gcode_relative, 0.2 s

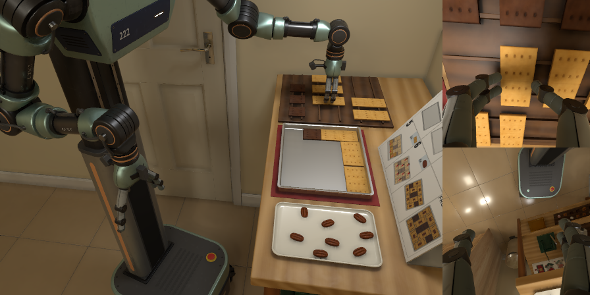R 201 -240 98, 0 0 -100, 0 100 0, 126, tips 0 -75 146, 12 74 147, -12 74 147. L 494 524 47, 0 0 -100, -27 96 0, 45, tips 0 32 145, 12 -30 146, -12 -30 147. Base. Camera 673 -659 728, -38 68 -62, 90 44 -6

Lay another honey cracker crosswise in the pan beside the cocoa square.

T1 G91 G1 X0.5 Y-0.1 Z-0.1
T2 G91 G1 X-0.2 Y0.4 Z-8.9 A0.0 B0.0 C0.0 S45.9
